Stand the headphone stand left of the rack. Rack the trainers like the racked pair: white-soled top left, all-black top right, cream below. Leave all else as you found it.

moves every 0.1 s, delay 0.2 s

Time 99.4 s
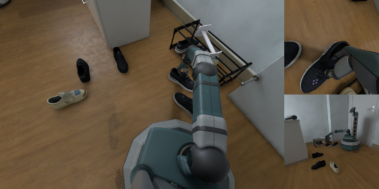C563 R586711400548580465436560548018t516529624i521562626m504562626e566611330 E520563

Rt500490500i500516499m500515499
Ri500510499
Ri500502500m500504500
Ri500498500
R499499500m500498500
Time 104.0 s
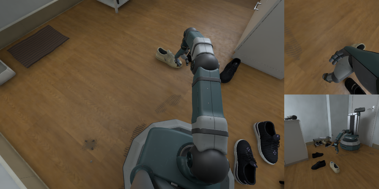C563 R576684407550580468433560544044t516517624i521576625m504576625e562598330 E520563

B500500528
R501500500 B500500519
B500500511
R502500499 B502500502
B509500495
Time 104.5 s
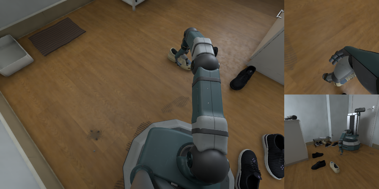C563 R577684407550580468433560544044t516517624i521576625m504576625e561598330 E520563

R500500500 B519500488
B529500481
B538499475
R501500500 B547499470
B555498467
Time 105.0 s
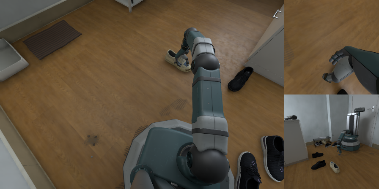C563 R577684407551580468433560544044t516517624i521576625m504576625e559598328 E520563

R501500500 B561498464
B566498461
B569497459
B571497457
B572497457
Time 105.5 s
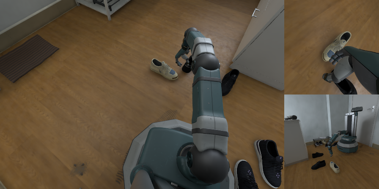C563 R577684407550580468433560544044t516517624i521576625m504576625e558598327 E520563

B571497459
B568497458
B565497461
B560498466
B553498470
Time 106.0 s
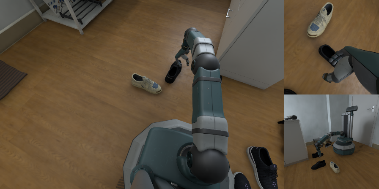C563 R577684407550580468433560544044t516517624i521576625m504576625e558598327 E520563

B545499474
B536499478
R499499500 B527499484
R499499500 B517499489
hold
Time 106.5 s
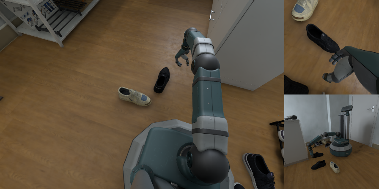C563 R577684406550580467433560544044t516517624i521576625m504576625e561598330 E520563

hold
hold
hold
R500500500
hold
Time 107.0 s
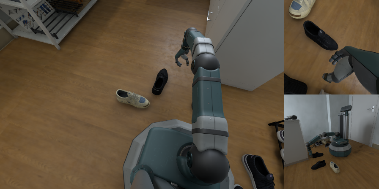C563 R577684407550580468433560544044t516517624i521576625m504576625e561598330 E520563

hold
hold
R509498488501505500500 B500500500
R518495474502509500500
R526492462504514500500
